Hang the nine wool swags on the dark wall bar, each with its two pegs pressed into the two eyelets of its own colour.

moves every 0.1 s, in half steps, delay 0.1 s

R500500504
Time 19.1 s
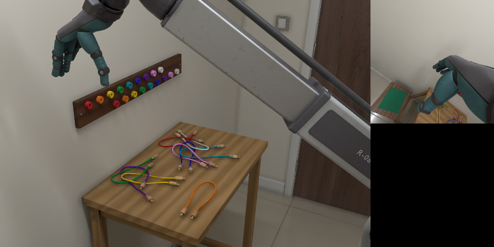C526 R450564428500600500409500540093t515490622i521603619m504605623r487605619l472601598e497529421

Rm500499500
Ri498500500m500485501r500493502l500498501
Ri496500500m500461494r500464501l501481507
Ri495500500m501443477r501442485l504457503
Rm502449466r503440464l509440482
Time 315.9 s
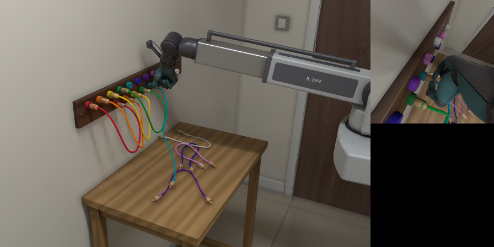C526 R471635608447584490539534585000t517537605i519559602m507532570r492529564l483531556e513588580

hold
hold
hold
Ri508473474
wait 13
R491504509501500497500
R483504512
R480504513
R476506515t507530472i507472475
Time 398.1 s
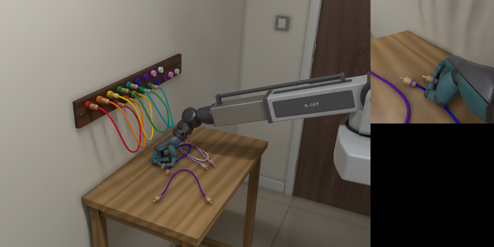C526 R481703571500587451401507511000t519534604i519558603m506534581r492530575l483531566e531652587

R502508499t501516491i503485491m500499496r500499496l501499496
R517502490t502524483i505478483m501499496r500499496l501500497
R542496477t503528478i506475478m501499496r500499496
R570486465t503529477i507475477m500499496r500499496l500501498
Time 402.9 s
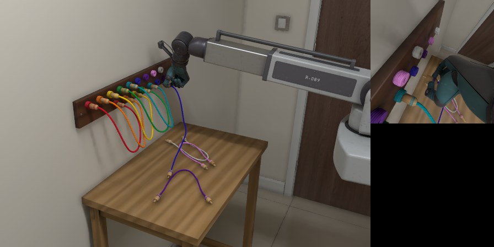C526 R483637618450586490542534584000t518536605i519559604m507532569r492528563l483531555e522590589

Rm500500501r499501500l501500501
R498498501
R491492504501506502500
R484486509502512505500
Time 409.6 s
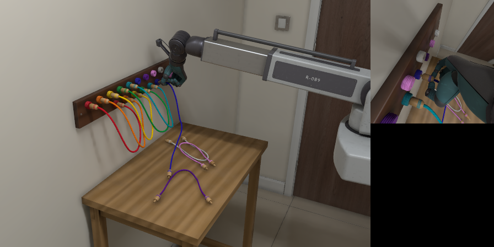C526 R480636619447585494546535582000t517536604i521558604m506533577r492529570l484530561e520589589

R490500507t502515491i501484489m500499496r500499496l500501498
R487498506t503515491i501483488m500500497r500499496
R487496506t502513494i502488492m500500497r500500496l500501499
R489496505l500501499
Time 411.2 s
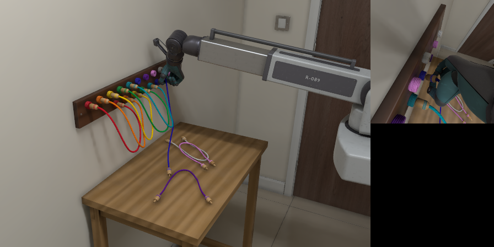C526 R478635620448585494547535581000t517542602i520551602m507533570r492528563l483531556e517589590

hold
hold
hold
hold
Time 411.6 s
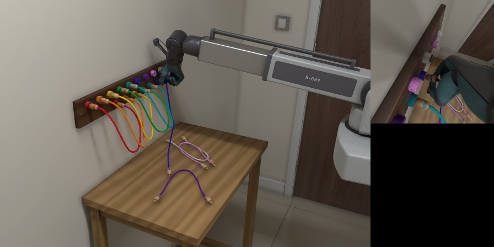C526 R478635620448585494547535581000t517542603i520551602m507533570r492529564l483531556e517589590

R499506503
R498512501
R498516501t502507496i502493495r500500499
R498516501t502509495i502492494
R498512501t502511494i502490493
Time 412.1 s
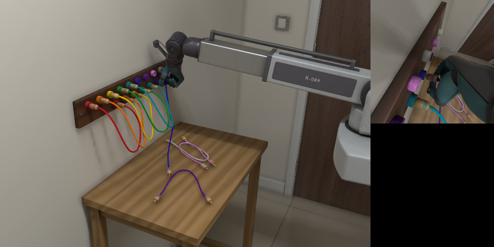C526 R478637620448585494546535581000t517542603i520551602m507532570r492529564l483531556e517590589

Rt503513492i503489491
Rt503514491i503488490
Rt503515490i503487489
hold
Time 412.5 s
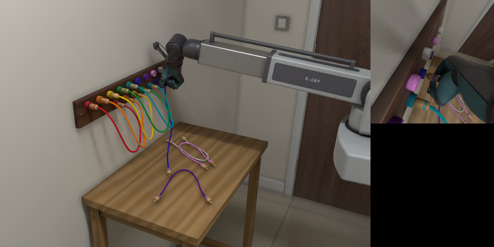C526 R478639620447585494546535581000t517542602i520551602m507532569r492529564l483531556e517592589

hold
Rt503511493i502491492m500500503r500500501l500500502
Rt502500499i500503499m500501507r499501507l500500504
Rt500488502i497515503m500502510l500501511
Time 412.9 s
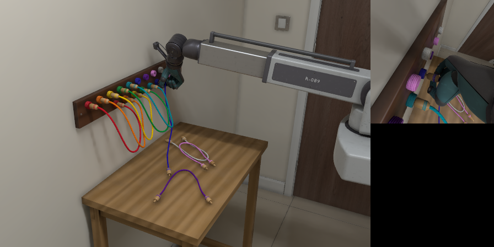C526 R478639620447585494546535581000t516542602i520551602m507532569r492529564l483531556e517592589

Rt500484502i497518504m500502510r499502511l500501512
Rm500502510
Rt501493501m500503509
Rt500496500m500503509r500501501l500501502
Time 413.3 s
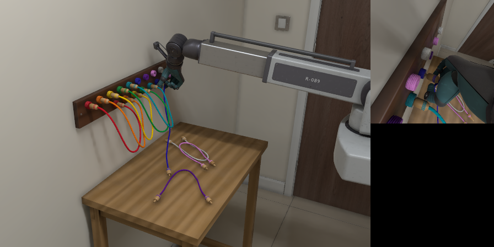C526 R478639620447585494546535581006t517529604i518568605m507533577r491531577l482532568e517592589

Rt499497500m500503509l500501502
R499500503t500497500m500504510
R504494500m500505511
R504488500m499506512l500500501
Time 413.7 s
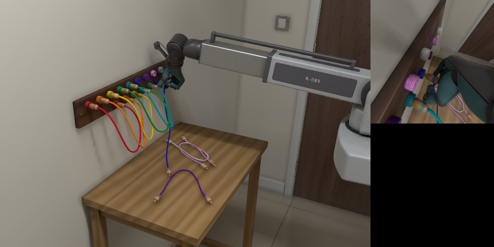C526 R479638620447585494546535582011t517526604i517570605m506535584r491532578l482532570e518591589

R502482504m499506510
R500484504t500501500
Rm500503505
Rm500503505
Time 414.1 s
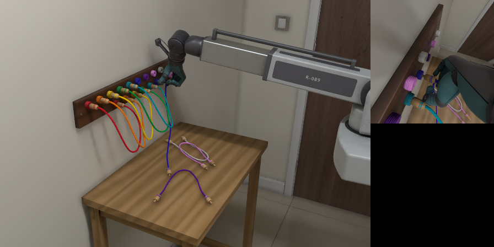C526 R480635619447585494547535581014t517525604i517570605m506539592r491532578l482532570e519588589

hold
Rm500502503
Ri500499500m500498497
Rt500504500i500496500m500497494
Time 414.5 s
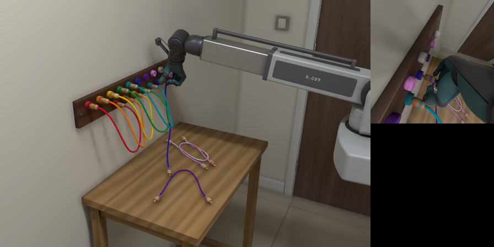C526 R480635619447585494547535581014t517526604i517570605m506540594r491532578l482532570e519588589

R497502503t501505500i501495499m500497494
Ri501495499
Ri500495499
Ri500495499
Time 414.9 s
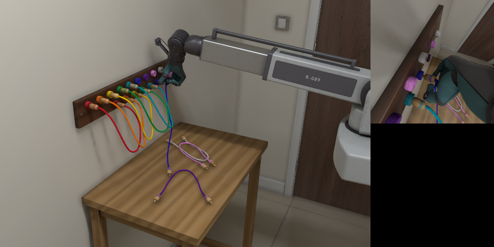C526 R479635620447585494547535581005t518530604i518565605m506536586r491532578l482532570e519588589

Rt500502500i501496499
Rt500503500i501496499
Rt500504500i501496499
Rt499504500i500496500
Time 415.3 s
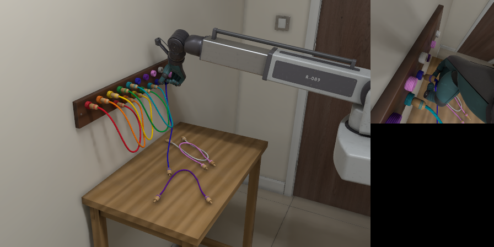C526 R479635620448585494547535581000t518533604i519560604m506536586r491532578l482532570e519588589

R499500503t500504500i500496500
Rt500499500i500496499
Ri501495499
Rt500500499i500499499
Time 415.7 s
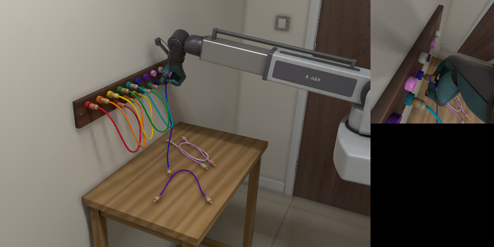C526 R479635620448585494547535581000t517535604i519555603m506536586r491532578l482532570e519588589

Rt500505498i500497498m500500499r500499497l501500499
Ri500498498m500498496r500499496l501499496
Rr500499496
R508500499t500503499i500498499m500498496r500499496l501499496
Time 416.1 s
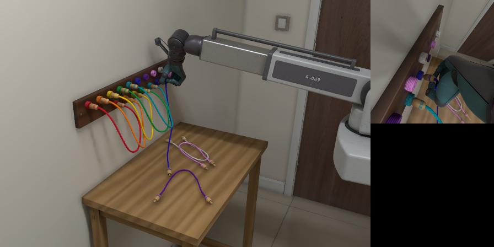C526 R479635620448585494547535581000t517538603i520552602m506535583r491531576l482532568e519588589

R520500491m501499496r500499496l501500497
R520500491i500498499r500499496l501500497
Rt500502499m500500497r500499496
Rm500500497r500499496l501500499
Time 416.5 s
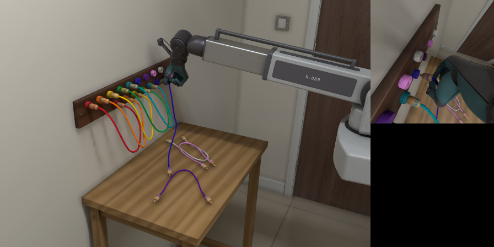C526 R482635618447585494546535581000t517540603i520552601m507534579r492530572l483531564e522588588

Rt501503499i501498499l501500499
Rr500500497
Rm500499499r500500497
Ri500497498m500499499r500500497l501500500
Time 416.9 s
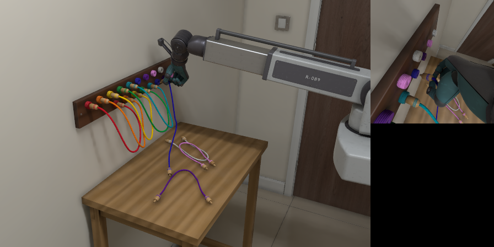C526 R482635618448585494547535581000t517540603i521551602m507534577r492529570l483531562e522588588

Rm500500498r500500497l501500500
Rl501500499
R501500502t500503499m500500498r500500497
R513492499
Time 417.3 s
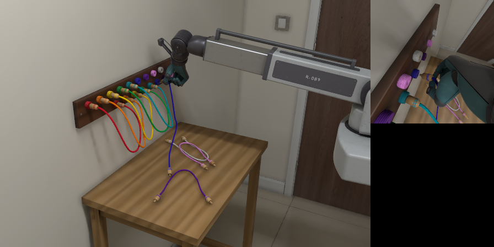C526 R482635618448585494547535581000t518540603i520551601m507533574r492529568l483531560e522588588

R530484493r500500497
R553496492502500499500t501504498i501497498m500500499l500500499
R572520494505500498500m500500498r499500497
R580552502509498496500i500496498
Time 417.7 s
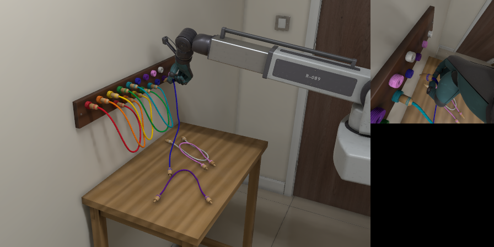C526 R490634617448585495547534582000t517541603i521551601m507533573r492529566l483531559e531589585

R580576508509498496500t501505498m500500498r500500497l501500499
R576592512510498493500t501505497i500495497
R571598512512498492500t501506497m500500498r500500498
R566602514512498492500
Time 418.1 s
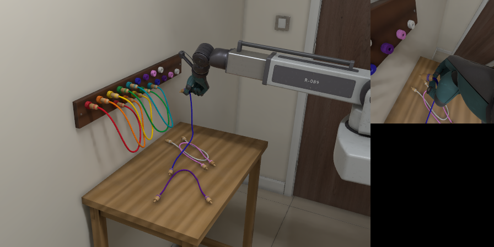C526 R507650618451587500546526585000t517541603i522550602m507533571r492529564l483531557e546605582

R563602513512498492500
R559604513512498492500
R557604510512498492500
R552600509511498495500
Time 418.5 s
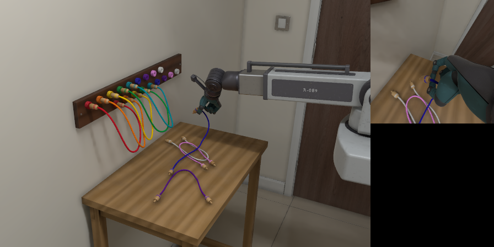C526 R518669621454589506546517587000t517541603i523550601m507533570r492529564l483531557e554620581

R547594507511498495500
R539584504508500494500
R529566502505500496500
R515536500
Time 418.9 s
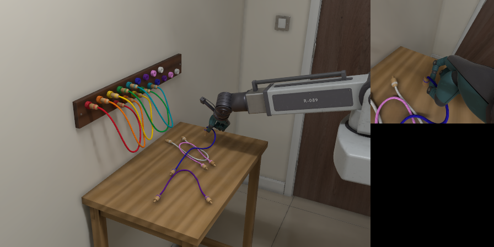C526 R529689623457589513545509589000t517541603i523550601m507533570r492529564l483531557e562637579

R504510500
hold
R498500501
R500502500
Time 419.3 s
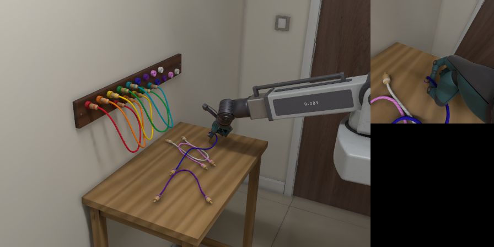C526 R531694622458590513545508589000t517541603i523550601m507533570r492529564l483531557e564641579

R504510498
R509520496
R515524493
R520522491
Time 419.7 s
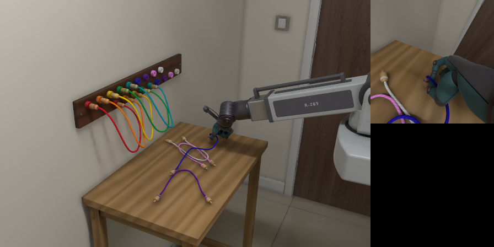C526 R532697622458590513545508589000t517541603i523550601m507533570r492529564l483531557e565643578

R524518489
R526514489
R518508492t501501499i498500499m500500503r499500501l500500502
Rt499490503i496512503m500501510r499501505l500500505
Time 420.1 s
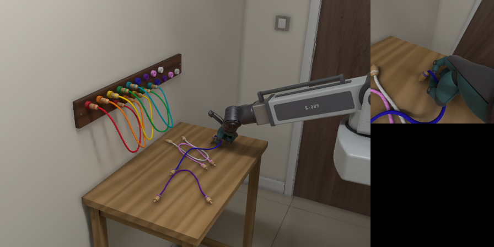C526 R537700619458590513545508589000t517541603i523550601m507533570r492529564l483531557e569646576

R499498503t498481504i495524504m499502510r499501506l500501511
R499496503t498480503i496525503m499502512r499502511l500501508
R498490501t499486502i496516501m499503508
R498482501t501498498i499499500m500502506l500501502
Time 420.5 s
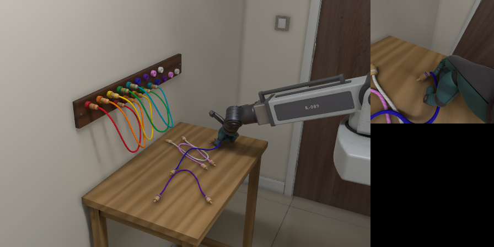C526 R538699619458590513545508589020t515521607i517576605m506535584r491531576l482531566e570645576

R498460501t502505497i500493500r500501502l500501505
R499438503
R499420503
R498414501
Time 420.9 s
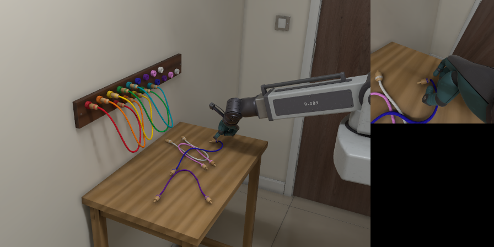C526 R537689619458590513545508589013t517525604i517570606m506536587r491532578l482532570e570639576

R498438501
R498474501
R499496503
hold
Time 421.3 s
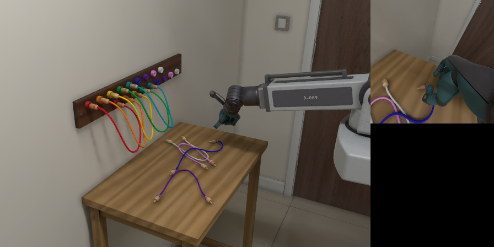C526 R537679619458590513545508589012t517526604i517569605m506536587r491532578l482532570e571628575

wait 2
R490490507
R479476512499502498500
R466468517500500500500
R459468521
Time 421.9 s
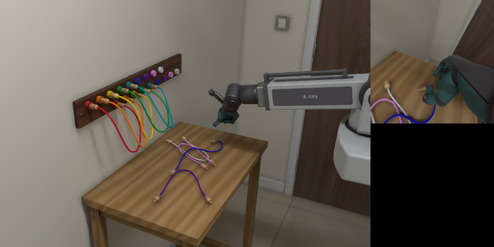C526 R536677620458590513546508589012t517526604i517569605m506536587r491532578l482532570e569627576

R458470523
R461472522
R475484513
hold
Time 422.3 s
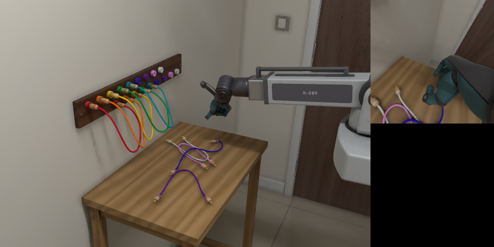C526 R527670624458590513545508589012t517526604i517569605m506536587r491532578l482532570e561622580

hold
hold
hold
B499501500
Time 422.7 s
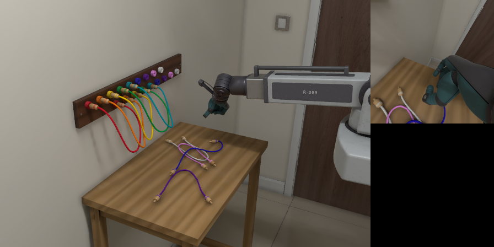C526 R526669625458590513545508589012t517526604i517569605m506536587r491532578l482532570e560621581

B493505500
B483512500
B475517500
B476517500
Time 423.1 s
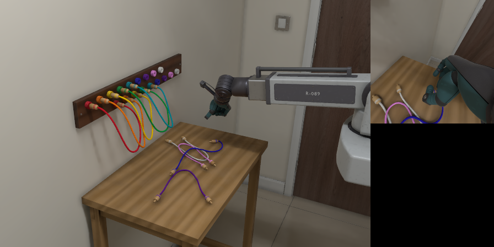C526 R529670621458590513545508589012t517526604i517569605m506536587r491532578l482532570e562621577

B485511500
hold
hold
hold
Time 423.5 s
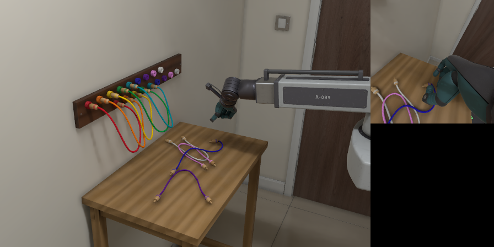C526 R532669614458590513545508589012t517526604i517569605m506536587r491532578l482532570e566621570

hold
hold
hold
hold
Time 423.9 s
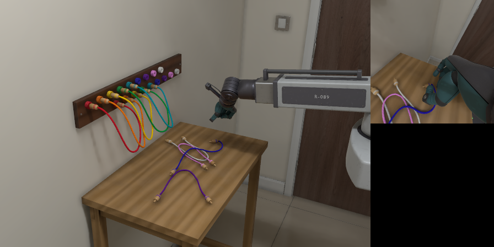C526 R533669614458590513545508589012t517526604i517569605m506536587r491532578l482532570e566621570

R510518507498492501500
R522536510496484502500
R533552514493474503500
R535562515491468504500
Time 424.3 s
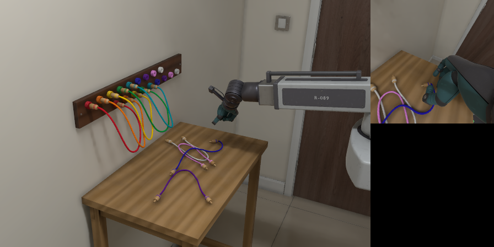C526 R535674615456590508538510592012t517526604i517569605m506536587r491532578l482532570e570624572

R532568517490466502500
R524566515492468501500
R512560512494476501500
R503550507496486500500
